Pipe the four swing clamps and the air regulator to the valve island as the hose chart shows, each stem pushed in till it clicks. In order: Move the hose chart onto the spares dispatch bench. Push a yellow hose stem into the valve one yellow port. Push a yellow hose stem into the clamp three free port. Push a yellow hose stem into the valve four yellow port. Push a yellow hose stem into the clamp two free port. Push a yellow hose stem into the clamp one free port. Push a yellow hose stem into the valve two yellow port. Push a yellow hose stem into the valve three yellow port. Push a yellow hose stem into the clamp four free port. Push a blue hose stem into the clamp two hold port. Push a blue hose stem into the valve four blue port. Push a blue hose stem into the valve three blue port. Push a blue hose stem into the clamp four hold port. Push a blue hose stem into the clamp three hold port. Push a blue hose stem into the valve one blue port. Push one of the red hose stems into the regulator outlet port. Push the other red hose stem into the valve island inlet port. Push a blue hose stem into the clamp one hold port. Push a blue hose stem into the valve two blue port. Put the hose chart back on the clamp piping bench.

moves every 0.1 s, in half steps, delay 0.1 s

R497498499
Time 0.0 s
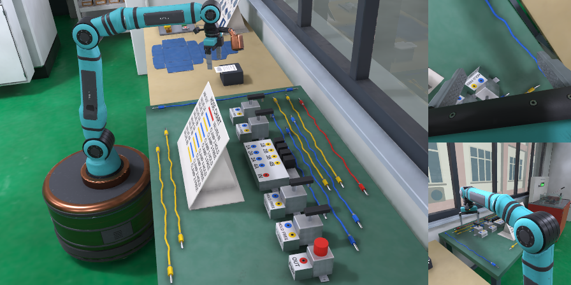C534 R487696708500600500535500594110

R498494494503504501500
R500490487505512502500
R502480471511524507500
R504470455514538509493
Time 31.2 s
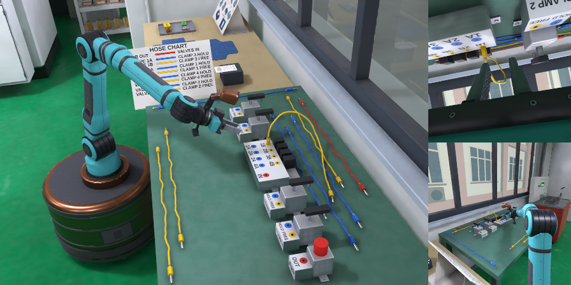C534 R506720608581555520476500597035

R406470586490480534500
R419474579491482532500
R439480559492484523500
R459486542494490517500
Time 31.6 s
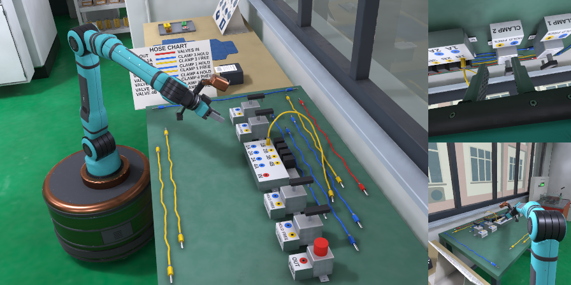C534 R491716621567570525466500594036

R478492523497494510500
hold
hold
hold
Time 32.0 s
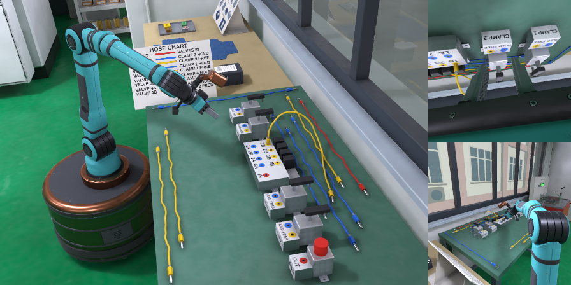C534 R487714625562574526462500593036

hold
R498498502 B502496500
B505490500
B509483500
B512477500
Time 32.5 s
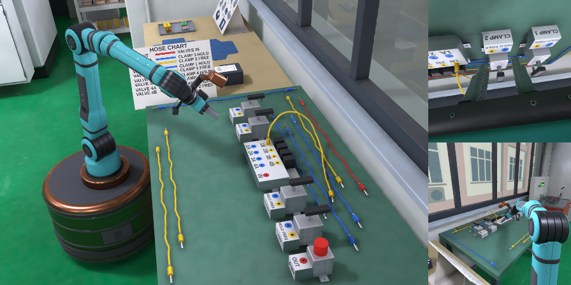C534 R487714623562574525462500593036

B515470500
B518464500
B521459500
B523454501
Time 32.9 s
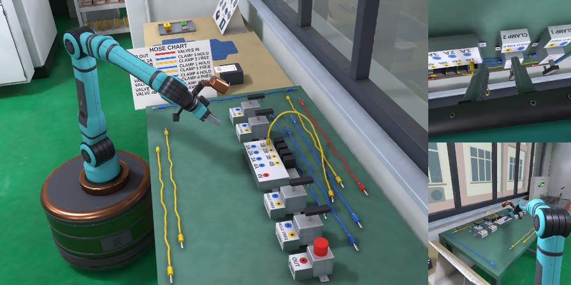C534 R489715609562574526462500593036

B525450501
B528446500
B530442500
B531439500
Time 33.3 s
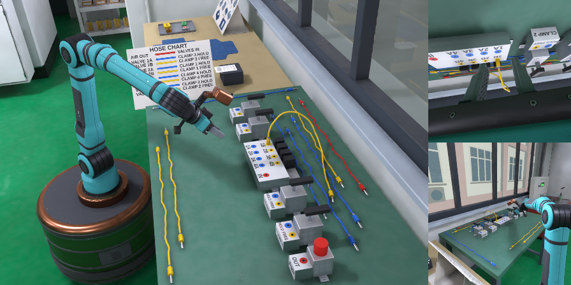C534 R492715586562574526462500593036

B531437500
B532436500
B533435501
B533435501
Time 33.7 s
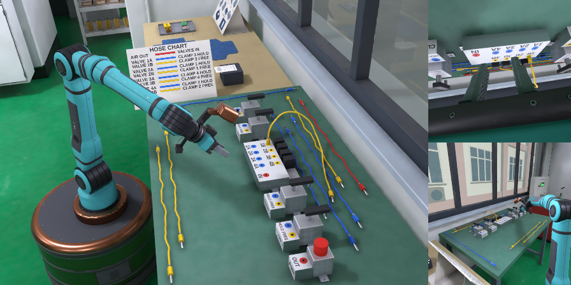C534 R496715552562574526462500593036

B533436500
B532438500
B531440500
B529442500
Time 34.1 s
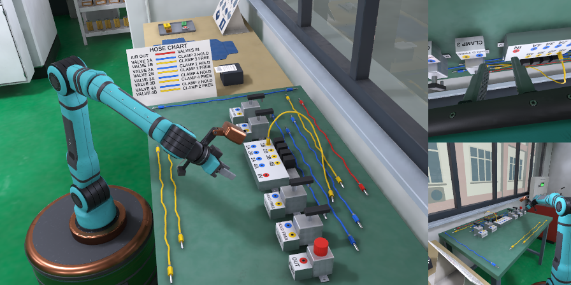C534 R500715522562574526462499592036

B527446500
B525450501
B523455501
B521459500
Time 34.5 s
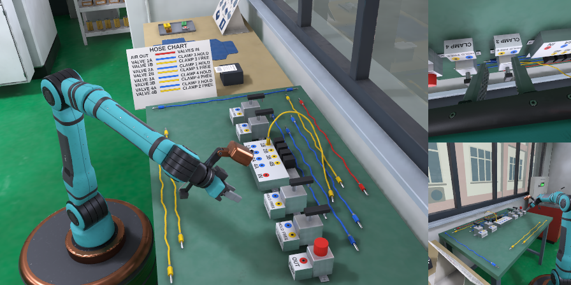C534 R502715499562574526462499592036

B518465500
B515471500
B511478500
B508484500
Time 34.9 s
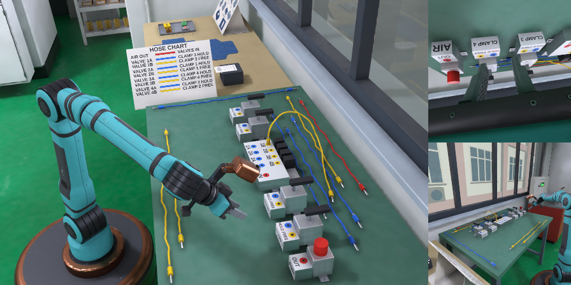C534 R505715482562574526462499592036

B505490500
hold
hold
hold
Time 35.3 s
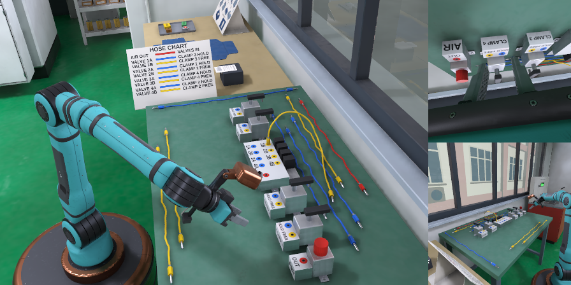C534 R505715477562574526462499592036

hold
hold
hold
R508496510497496504500
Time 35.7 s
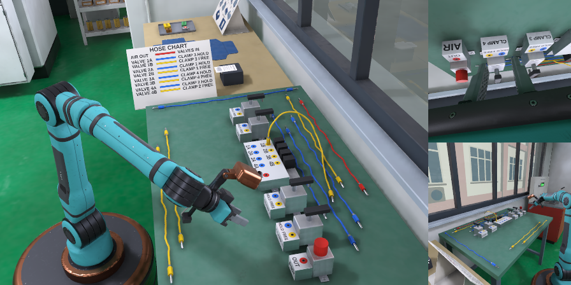C534 R505715477562574526462499592036

R521496520493490507500
R545494539487482516500
R568490555481474523500
R589488572472466528500
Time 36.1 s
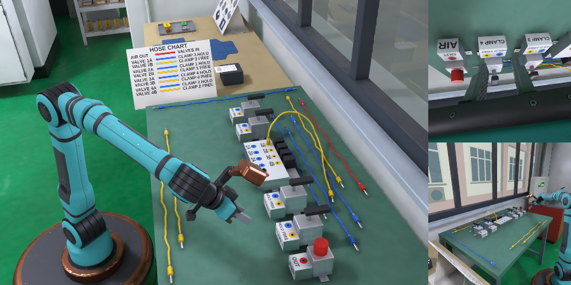C534 R510714481556579526456501590036

R602488583467460532500
R611488591464456533500
R613488593462456533500
R615490593460456532500
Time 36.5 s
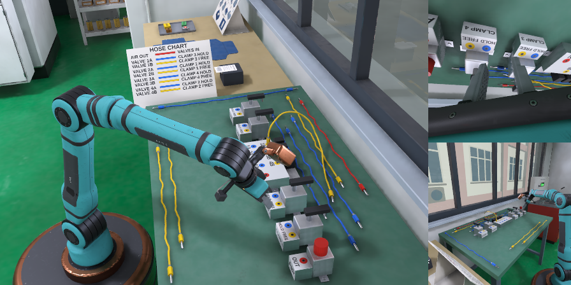C534 R525713492537590522438507578036

R615490593461456531500
R615492593458456530500
R616494591458456528500
R614500592458458527500
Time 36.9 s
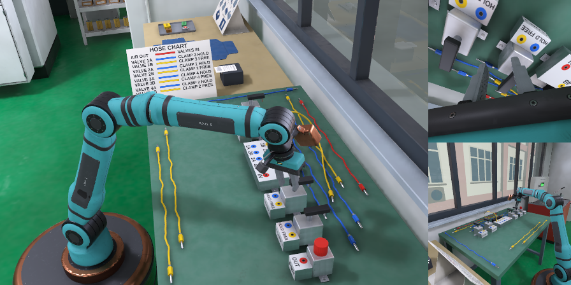C534 R545712507515599506419509557036

R613510590455456526500
R610526586454456525500
R606542579455456522500
R594564567458460520500
